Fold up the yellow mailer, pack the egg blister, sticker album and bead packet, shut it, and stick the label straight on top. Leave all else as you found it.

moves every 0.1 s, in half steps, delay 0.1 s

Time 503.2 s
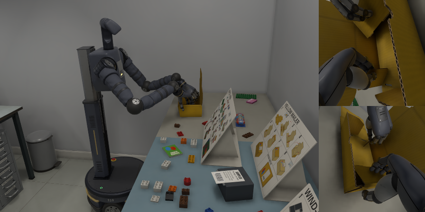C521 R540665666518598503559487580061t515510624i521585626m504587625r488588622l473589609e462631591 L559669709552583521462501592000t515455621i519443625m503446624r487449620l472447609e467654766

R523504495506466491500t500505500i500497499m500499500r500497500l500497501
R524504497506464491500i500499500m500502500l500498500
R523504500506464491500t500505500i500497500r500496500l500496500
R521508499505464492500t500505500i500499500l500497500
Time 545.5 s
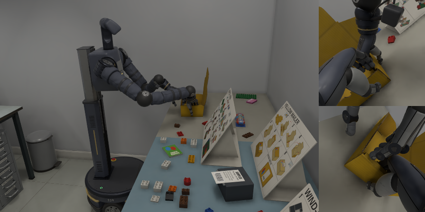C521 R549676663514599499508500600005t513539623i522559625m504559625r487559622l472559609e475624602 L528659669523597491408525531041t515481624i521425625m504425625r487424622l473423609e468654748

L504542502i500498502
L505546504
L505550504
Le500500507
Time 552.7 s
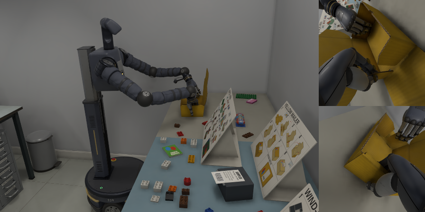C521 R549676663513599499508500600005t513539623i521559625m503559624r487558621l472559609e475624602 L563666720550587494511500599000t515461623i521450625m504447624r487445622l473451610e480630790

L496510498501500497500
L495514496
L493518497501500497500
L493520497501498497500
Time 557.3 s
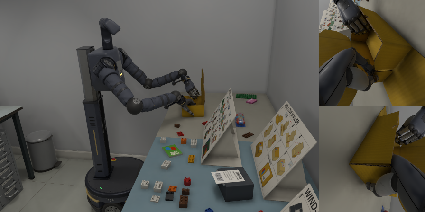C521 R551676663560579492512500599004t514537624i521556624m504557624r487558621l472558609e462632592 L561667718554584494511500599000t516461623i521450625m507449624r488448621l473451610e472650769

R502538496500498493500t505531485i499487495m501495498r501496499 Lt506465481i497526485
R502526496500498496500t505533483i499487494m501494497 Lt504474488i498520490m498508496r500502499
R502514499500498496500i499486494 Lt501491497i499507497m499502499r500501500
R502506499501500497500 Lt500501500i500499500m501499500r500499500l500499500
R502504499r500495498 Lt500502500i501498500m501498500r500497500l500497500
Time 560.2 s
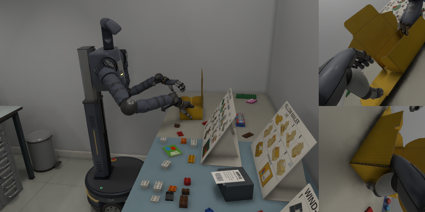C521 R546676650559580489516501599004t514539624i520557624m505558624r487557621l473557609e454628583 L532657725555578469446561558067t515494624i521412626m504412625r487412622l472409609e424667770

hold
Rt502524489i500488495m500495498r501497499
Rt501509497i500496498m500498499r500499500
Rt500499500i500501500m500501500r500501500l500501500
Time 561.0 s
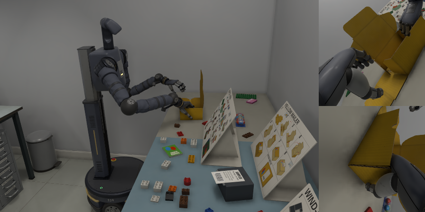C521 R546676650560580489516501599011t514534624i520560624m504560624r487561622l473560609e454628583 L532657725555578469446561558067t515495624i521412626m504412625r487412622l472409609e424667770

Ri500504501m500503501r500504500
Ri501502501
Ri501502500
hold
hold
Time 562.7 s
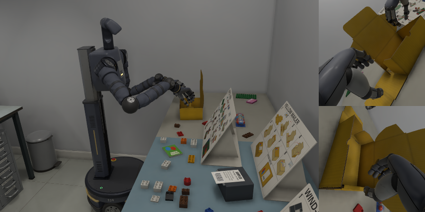C521 R543652655546588490546486588030t515524624i521569625m504569625r487570622l473572609e456625582 L532657725555578469446561558067t515495624i521412626m504412625r487412622l472409609e424667770

R487492517517530513500i500501500e504514514
R487490517519530512500e504514514
R490490518519532512500t500499500r500501500l500501500
R490492518520532513500
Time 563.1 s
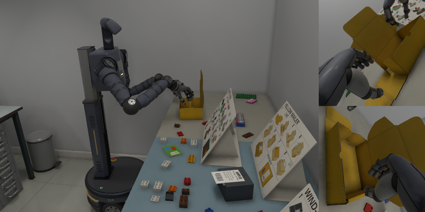C521 R540651659536593493566480573031t515524624i521570625m504570625r487570622l473572609e457629585 L532657725555578469446561558067t515495624i521412626m504412625r487412622l472409609e424667770

R490490518520530513500 L500500500
R487490517517530513500
R487492517517530513500
R489496516516532511500
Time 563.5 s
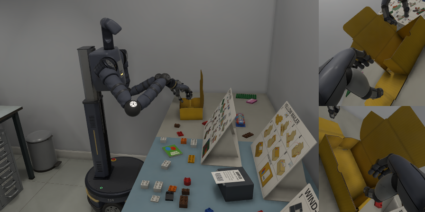C521 R537649663526597500582478552032t514523624i521570625m504570625r487571622l473573609e458633590 L532657725555578469446561558067t515495624i521412626m504412625r487412622l472409609e424667770

R490500518514534508500
R489508521510536505500
R489518521507536503500r500499500
R492520521503538501500
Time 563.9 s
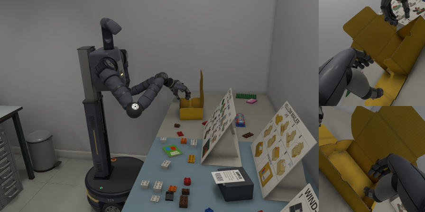C521 R535650667521598504594479527032t514523624i521570625m504570625r487571622l473573609e459639596 L532657725555578469446561558067t515495624i521412626m504412625r487412622l472409609e424667770

R492522521501538502500l500499500
R493520519503536501500t501505500i500497500m500499500
R493518516503530501500t501499500i500501500m500501500
R495510510500518500500t501507499i500496499m500498500
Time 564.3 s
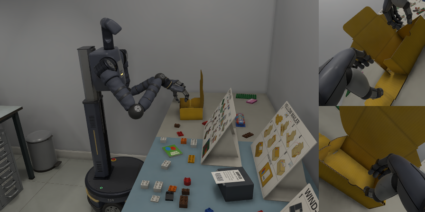C521 R533654671521598501598479500029t515525624i521569625m504570625r487570622l473572609e460645607 L532657725555578469446561558067t515495624i521412626m504412625r487412622l472409609e424667770

Rt500498500i500501500m499500500
R500500500
hold
R499502498r500498500l500498500 L500504500499500498500
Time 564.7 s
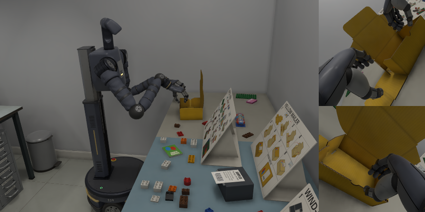C521 R533655672521598499598479495030t515525624i521570625m504570625r487570622l473572609e460647610 L532657725555578469446561558067t515495624i521412626m504412625r487412622l472409609e424667770

R486512497500498500500t501509498i500496499m501498499 L494524501492500491500
R476524496500494500500t500502500i500497500m501497500r500496500l500497500 L487546506486500481500
R479534497t500506499i500497499m500498500e478506480 L484558508482500478500e442490531
R492538498t501515496i500491498m500496499r500496500l500496500 L487556510482500478500e454492517
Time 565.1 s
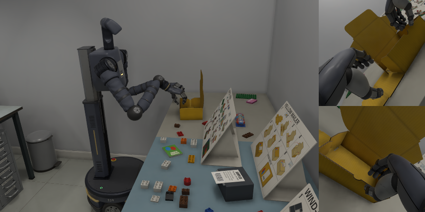C521 R530658671521598500598479498024t516529623i521567625m504568625r487567622l473570609e458648608 L530663726561570464453570554068t515495624i521412626m504412625r487412622l472409609e418667772

R499542498t500501501i500497500m500496500 L494538509489498486500e474498500
R502538499i500499501m500497501
R500522500t500504499i500498500m500498500
R498508501t499497501i500501501m500500501
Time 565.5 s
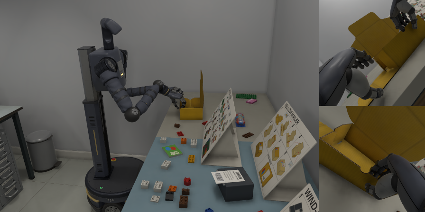C521 R529666671521598500598479498017t515532624i521563625m504564625r487564622l473567609e454649606 L529669727567562460458577549068t515495624i521412626m504412625r487412622l472409609e412666774

Rt501510497i500495499m500497499
Rt499498502i500499501m500497501r500495500l500497500
Rt500500501i500497500m500495500r500494500l500496500
Rt499498502i500498501m500496500r500494500 L500500500
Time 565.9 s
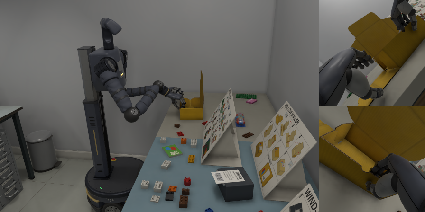C521 R529667671521598500598479498009t515537623i521560625m504561625r487562622l473565609e453650606 L529669727567562460458577549068t515495624i521412626m504412625r487412622l472409609e412666774

Rt500502501i500496500m500495500r500494500l500496500
Rt500503500i500496500m500495500r500494500l499496500
Rt500504500i500495500m500495500r500494500l499496500
Rt500505500i500495500m500495500l500496500
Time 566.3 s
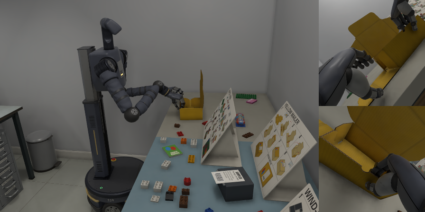C521 R529667671521598500598479498004t515537624i521556625m504555625r487554622l472560609e453650606 L529669727567562460458577549068t515495624i521412626m504412625r487412622l472409609e412666774

Ri500495500m500496500l500496500
Rt501508497i499496498m500498499r501497499l500493500
Rt503525488i499488494m500494496r501495498
Rt506538477i498480489m501490494r501493497
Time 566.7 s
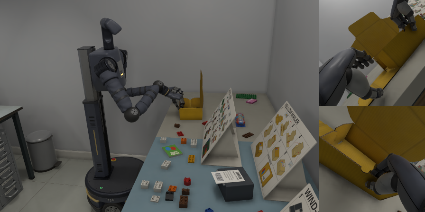C521 R529667671521598500598479498000t515539625i521553626m504553626r487552622l472554609e453650606 L529669727567562460458577549068t515495624i521412626m504412625r487412622l472409609e412666774

Rt506540474i498478488m501489493l501498499
Rt505539475i498476487m501488493r501494497l501498500
Rt504538476i497475487
hold
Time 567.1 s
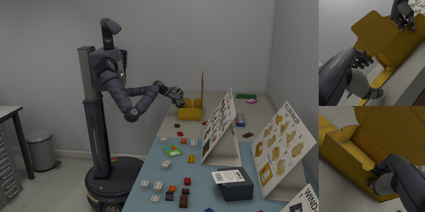C521 R529667671521598500598479498000t516542623i521554625m503552624r487550621l473551609e453650606 L529669727567562460458577549068t515495624i521412626m504412625r487412622l472409609e412666774

Rm503489494r501496498l500499500
hold
hold
hold
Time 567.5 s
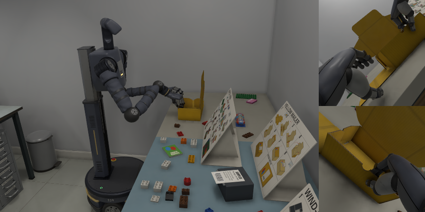C521 R529667671521598500598479498000t517542623i522554625m507552625r488549621l473550609e453650606 L529669727567562460458577549068t515495624i521412626m504412625r487412622l472409609e412666774

R507488500501500509500
R515478498502500518500
R521472499500500523500
R521470499500500523500
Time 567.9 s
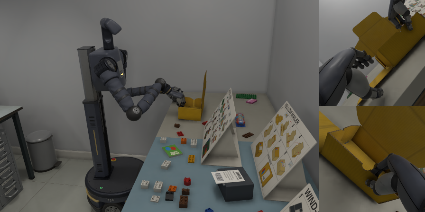C521 R531664671513599500599487498000t517542623i522554625m508552625r488549621l473549609e457648608 L529669727567562460458577549068t515495624i521412626m504412625r487412622l472409609e412666774

R519470500502500522500
R515474498501500521500 L503500501
R509484499500500512500 L515502498
L529502498
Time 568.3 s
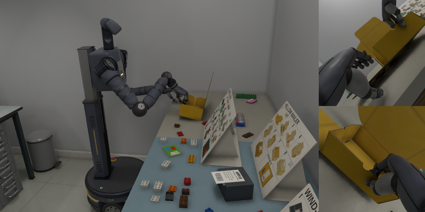C521 R534658671497600501600503498000t518542623i522554625m508552625r488549621l473549609e465644612 L530669727567562460458577549068t515495624i521412626m504412625r487412622l472409609e412666774

L536502497
L536504497
Rt502538476i497474486m497488493r501497499l500499500 L536504497
L534504498
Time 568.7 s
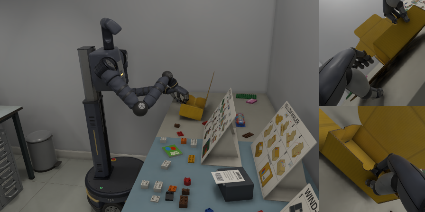C521 R534658671497600501600503498000t518542623i522554625m508552625r488549621l473549609e466643612 L538670726567562460458577549068t515495624i521412626m504412625r487412622l472409609e419667773

L522502498
hold
Rt503538477m501489494
hold
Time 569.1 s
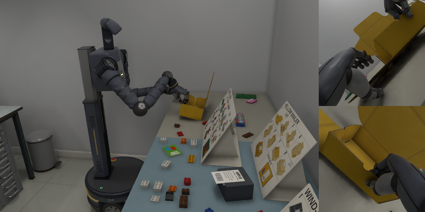C521 R534658671497600501600503498000t517542623i521554625m503552624r488549621l473549609e466643612 L541671725567562460458577549068t515495624i521412626m504412625r487412622l472409609e424667772

hold
hold
R500498500498492501500
R500498500500486500500
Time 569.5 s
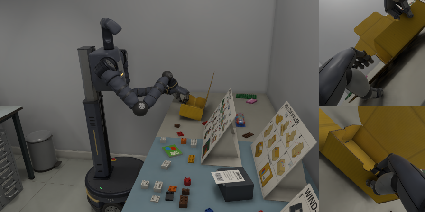C521 R534658671497600501600503498000t517542623i521554625m501551624r488549621l473549609e466643612 L541671726567562460458577549068t515495624i521412626m504412625r487412622l472409609e424667772

R500498500500484500500
R499500498500484500500
R500500500500488500500t502538477
L501500502
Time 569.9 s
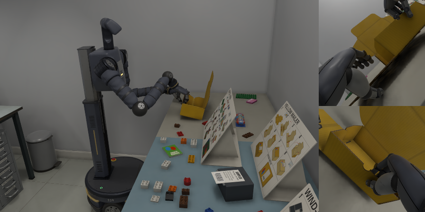C521 R534658671496600501599503510000t517542623i521554625m501551624r488549621l473549609e466642610 L541671726567562460458577549068t515495624i521412626m504412625r487412622l472409609e424667772

R500500500 L510500501500504500500
L520500502500506500500
R500500500 L516500499
L506500499500502500500
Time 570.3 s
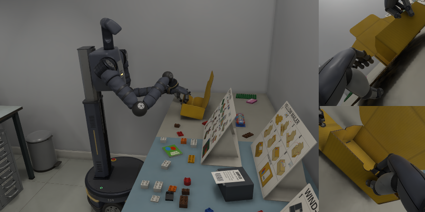C521 R534658671496600501599504511000t516542623i521554625m501551624r488549621l473549609e465642610 L544671726566562458459577550068t515495624i521412626m504412625r487412622l472409609e426666773

hold
Rt501537477i498473485
hold
hold
R491512501499500491500
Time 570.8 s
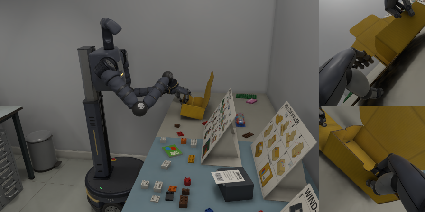C521 R534658671496600501599504511000t516542623i520554625m501551624r488549621l473549609e465642610 L544671726566562458460577550068t515495624i521412626m504412625r487412622l472409609e428666773

R482524502497500480500
R478532502497500476500
R479530501497500476500t501537477m504489493r500498499
R484528501497500480500
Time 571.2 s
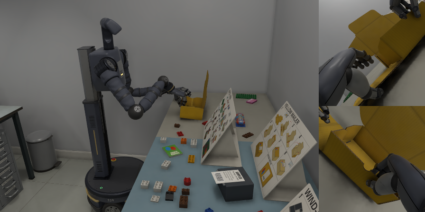C521 R531663671510600500599490511000t516542623i520554625m502551624r488549621l473549609e460646607 L544671726566562458460577550068t515495624i521412626m504412625r487412622l472409609e428666773

R489526502496500486500
R494524501497500492500i498473485m496491495
R498520501
R499516498 Lt500499500
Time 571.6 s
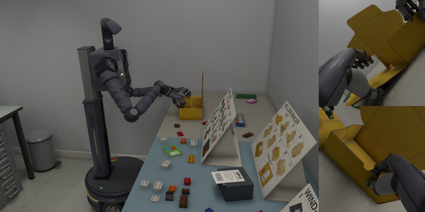C521 R530667672520598498597481511000t516542623i521554625m505552624r488549621l473549609e453649605 L544671726566562458460577550068t515495624i521412626m504412625r487412622l472409609e427666773

Rt501537478m501489494
hold
Lt500498500
R499518498
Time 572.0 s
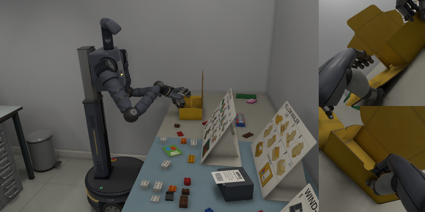C521 R530667672520598498597480511000t516542623i521555625m505552624r488549621l473549609e453650605 L544671726566562458460577550068t515495624i521412626m504412625r487412622l472409609e427666773

R499522498
R499526498 L502498499500502500500
Rt506538475i498476487r501495498 L500486496502510499500
L500474493504520495500
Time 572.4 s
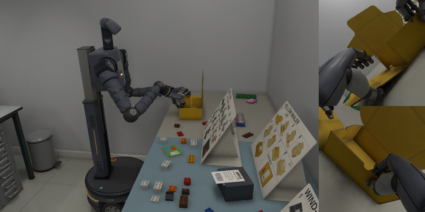C521 R530667672521598498597479511000t516542623i521555625m506552624r488549621l473549609e453650605 L544670725566562457461577551068t515495624i521412626m504412625r487412622l472409609e428666773

L499468487506526491500
L498466482508528490500
L497468480510532489500t500497500
L498472478511532488500r500502500l500502501
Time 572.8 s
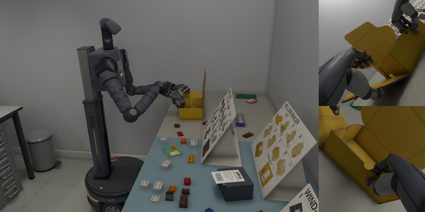C521 R529668671521598498597480511000t517543622i521555625m506552625r488549621l473549609e453650605 L542663722561560448477576561069t516496624i521412626m504412625r487412622l472409609e433664777

L495482477517528489500t499497500i500501500m500501500r500500499l500501500
L496492479524522490500t499498500i500499500m500501500r500502500l500502501
L495498480529518489500t500492500i500503500m500502500r500504500l500505500
L495500480531518490500t501483500i499507500m500504500
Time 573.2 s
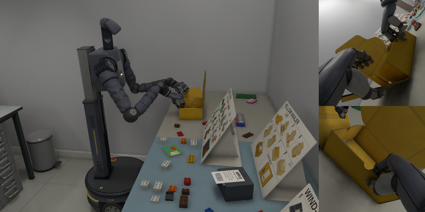C521 R529668671521598498597480511000t517543622i521555625m506552624r488549621l473549609e453650605 L541660718555563446496567574068t515495624i521412626m504413625r487413622l473412610e441661782

L495502480531518490500t501473498i499513500m500506499
L495502480531516490500t502475497i499512499m500506499
L494502478531516490500t500509500i500496500m500499500r500498500l500498500
L493498474530514491500i501494500m500499501r500501500l501500500
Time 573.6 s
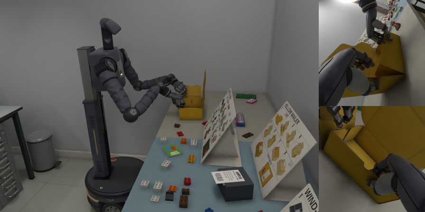C521 R529668671521598498597480511000t517543622i521555625m506552624r488549621l473549609e453650605 L539660714555570455511547587036t515472623i520425625m504419625r487417622l472415609e448657786

L494492459528506492500t500521501r500501500l501500500
L496486444527500495500i500501500m500502500r500503500l500503500
L497488434526498496500t500502500
L497496438521496496500t500497500i500501500r500501500
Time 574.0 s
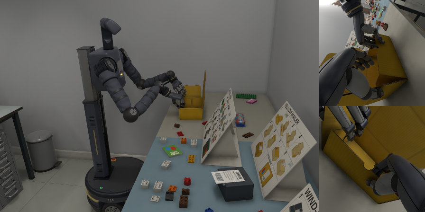C521 R529668671521598498597480511000t517543622i521555625m506552625r488549621l473549609e453650605 L537658705557576468517527595063t515497624i521419626m504418625r487418622l473416609e455654786

L499500461512496497500t500495500
L503500489502500499500t500496500i500502500m500501500r500502500l500502500
L503496520488506503500t500481500i500508499m500504499r500506500l500505500
L503492547477510505500t500475499i500510499m500505499e475498532
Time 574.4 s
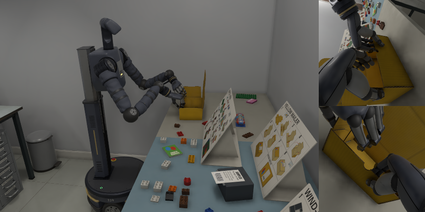C521 R529668671521598498597480511000t517543622i521555625m506552624r488549621l473549609e453650605 L536657699559577474516520597064t516498624i521420626m504419625r487419622l472418609e460654781

L507490569470512505500t499494500i500494500m500496500r500495500l501497500
L508490577467512504500t499504500r500492500l500492500
L511492578470508505500t499511501i500489501m500493501r500492500l500494500
L510496574475504506500t500506500i500497500m500498500r500498500l500497500
